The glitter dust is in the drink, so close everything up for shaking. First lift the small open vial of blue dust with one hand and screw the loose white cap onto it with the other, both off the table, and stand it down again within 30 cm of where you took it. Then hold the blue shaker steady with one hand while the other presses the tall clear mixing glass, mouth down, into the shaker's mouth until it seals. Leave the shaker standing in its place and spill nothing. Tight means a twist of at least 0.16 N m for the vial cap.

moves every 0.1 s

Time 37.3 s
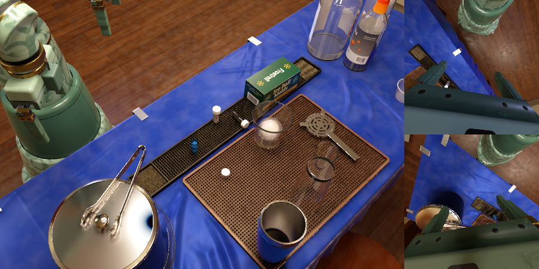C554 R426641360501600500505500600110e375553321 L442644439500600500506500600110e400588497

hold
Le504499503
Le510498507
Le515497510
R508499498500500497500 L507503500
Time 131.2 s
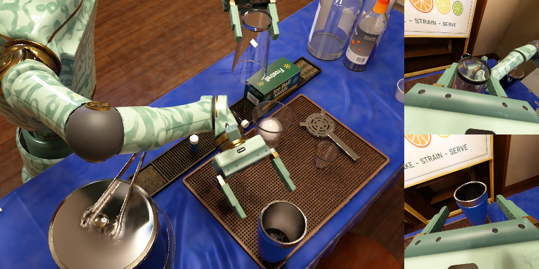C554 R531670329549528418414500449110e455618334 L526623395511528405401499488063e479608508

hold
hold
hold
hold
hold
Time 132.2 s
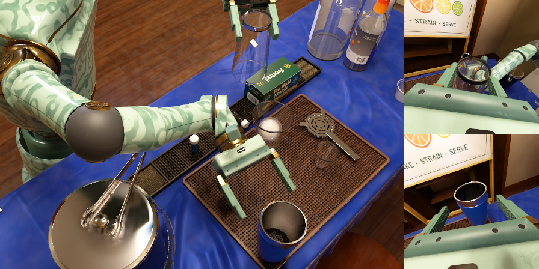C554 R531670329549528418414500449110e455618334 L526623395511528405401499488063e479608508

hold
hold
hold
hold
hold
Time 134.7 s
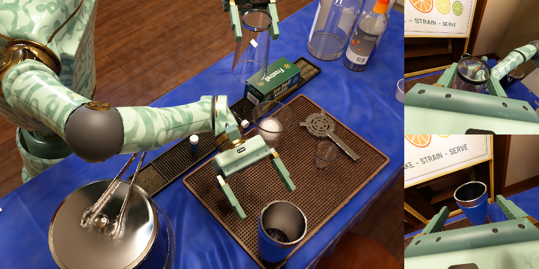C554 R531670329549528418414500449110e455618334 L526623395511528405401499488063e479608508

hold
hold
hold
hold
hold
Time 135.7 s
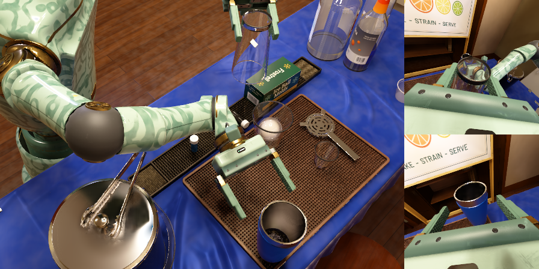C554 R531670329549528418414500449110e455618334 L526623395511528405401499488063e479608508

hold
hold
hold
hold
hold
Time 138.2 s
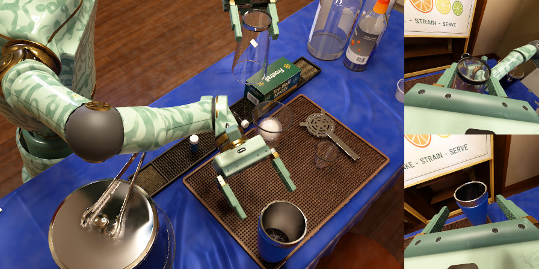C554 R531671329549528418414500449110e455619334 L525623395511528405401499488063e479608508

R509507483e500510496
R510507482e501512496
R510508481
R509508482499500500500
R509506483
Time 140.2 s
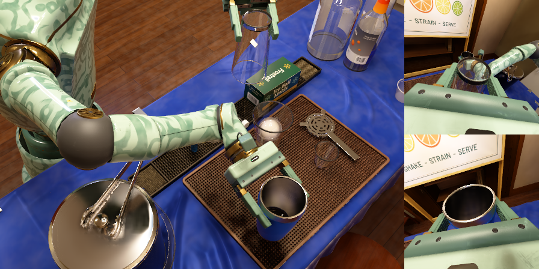C554 R538666326559528424421500438088e452619331 L525623396511528405401499489063e479608508

R492497551500483500500
R491501553500483499500 L498498499
R490504552500483499500 L492494496
R488506551500483500500e503501502 L485492490
R486508550500484500500 L479500478
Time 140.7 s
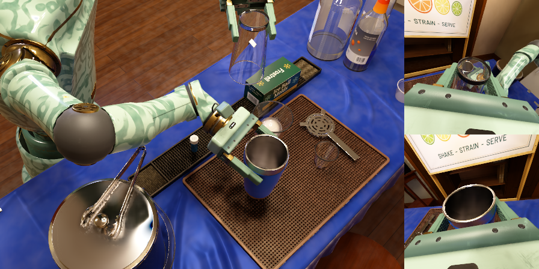C554 R534668353579528445443500418088e452617332 L523621393511528405401499488063e478606507

R484510548500487500500 L479509467
R486513538499492500500e513510509 L488519458
R489514527e514520505 L500522455
R494515514e511519503 L510522457
R497513505e507512503 L516520462
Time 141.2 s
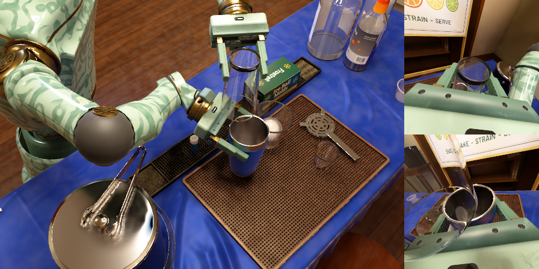C554 R528675370585528456454500411088e458623335 L520631373510529405401499489063e479612489

R498507501e503504502 L516514473
L512511483
L507505493
L502501498
hold
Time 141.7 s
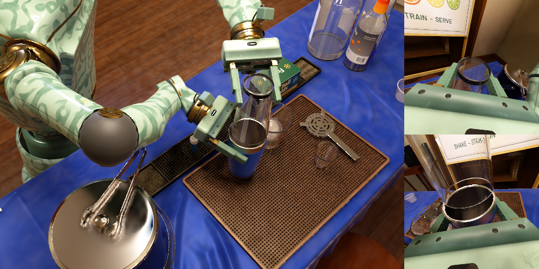C554 R527677370585527456454500411088e459624336 L525636364511528405401499489063e478621476

hold
hold
hold
hold
hold
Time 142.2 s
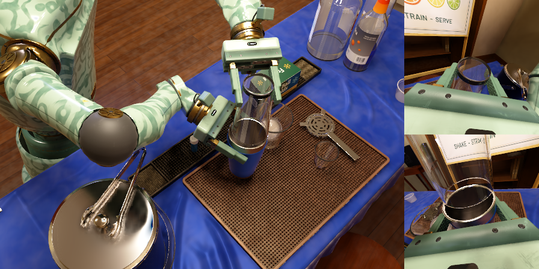C554 R527677370585527456454500411088e459624336 L525636364511528405401499489063e478621476

hold
hold
hold
hold
hold
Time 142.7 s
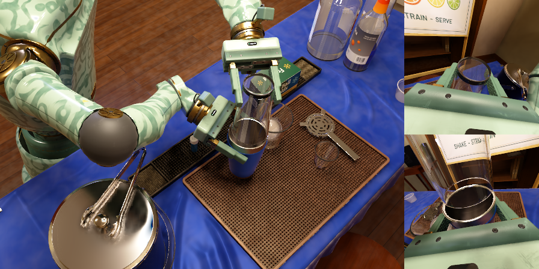C554 R527677370585527456454500411088e459624336 L525636364511528405401499489063e478621476

hold
hold
hold
hold
hold
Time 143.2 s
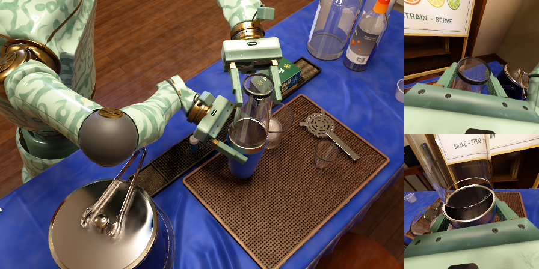C554 R527677370585527456454500411088e459624336 L525636364511528405401499489063e478621476

hold
hold
hold
hold
hold
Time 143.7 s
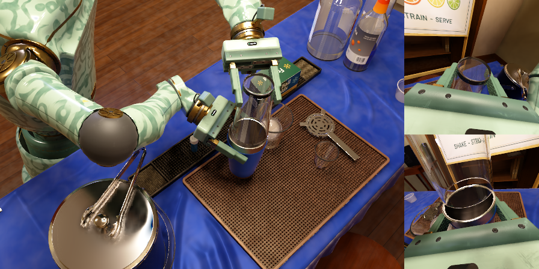C554 R527677370585528456454500411088e459624336 L525636364511528405401499489063e478621476

hold
hold
hold
hold
hold
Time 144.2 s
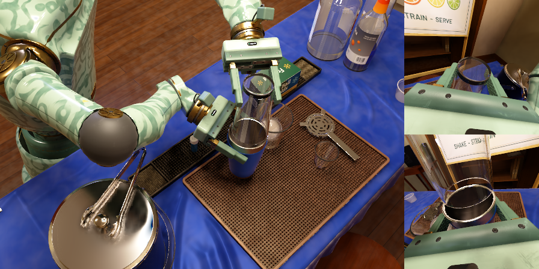C554 R527677370585528456454500411088e459624336 L525636364511528405401499489063e478621476

hold
hold
hold
hold
hold
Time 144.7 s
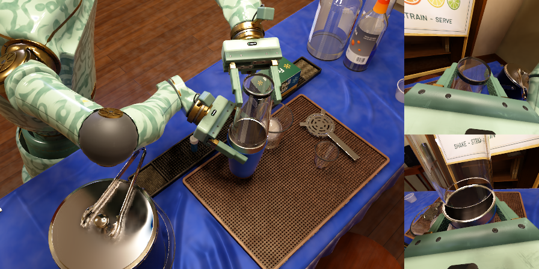C554 R527677370585528456454500411088e459624336 L525636364511528405401499489063e478621476

hold
hold
hold
hold
hold
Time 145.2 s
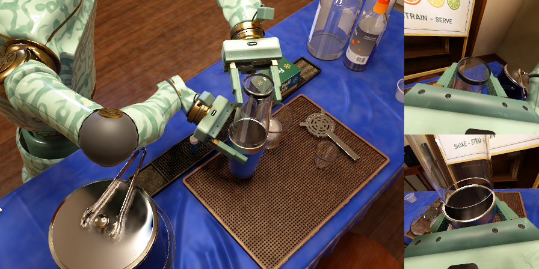C554 R527677370585528456454500411088e459624336 L525636364511528405401499489063e478621476

hold
hold
hold
hold
hold
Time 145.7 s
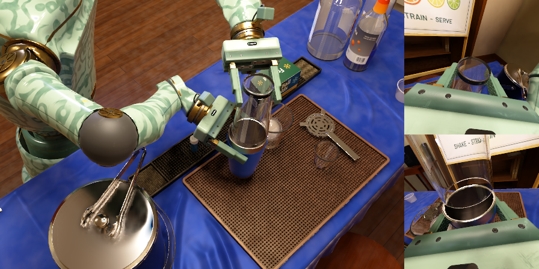C554 R527677370585528456454500411088e459624336 L525636364511528405401499489063e478621476

hold
hold
hold
hold
hold
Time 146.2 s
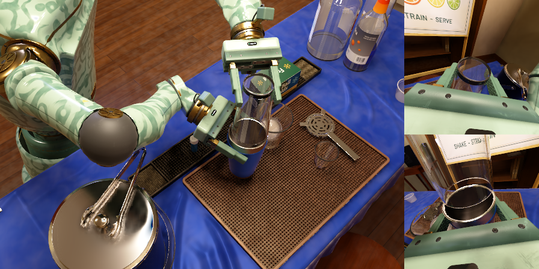C554 R527677370585528456454500411088e459624336 L525636364511528405401499489063e478621476

hold
hold
hold
hold
hold
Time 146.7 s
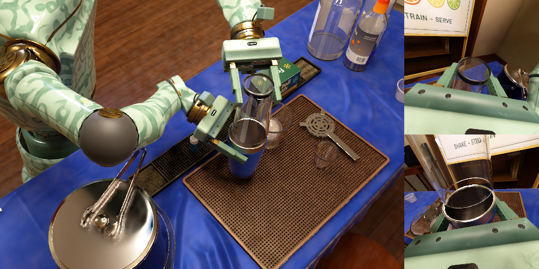C554 R527677370585528456454500411088e459624336 L525636364511528405401499489063e478621476

hold
hold
hold
hold
hold
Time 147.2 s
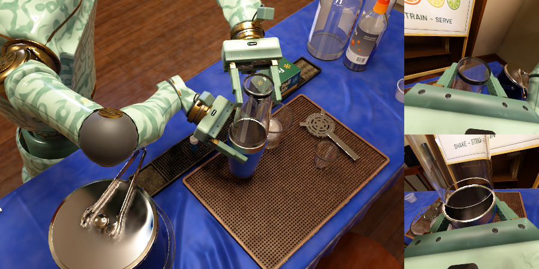C554 R527677370585528456454500411088e459624336 L525636364511528405401499489063e478621476

hold
hold
hold
hold
hold
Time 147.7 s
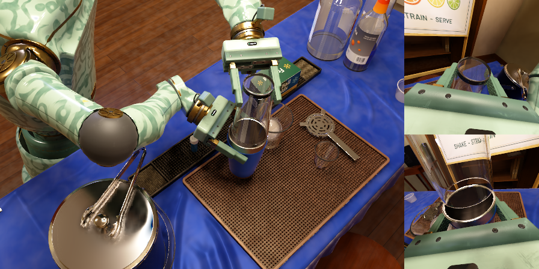C554 R527677370585528456454500411088e459624336 L525636364511528405401499489063e478621476

hold
hold
hold
hold
hold
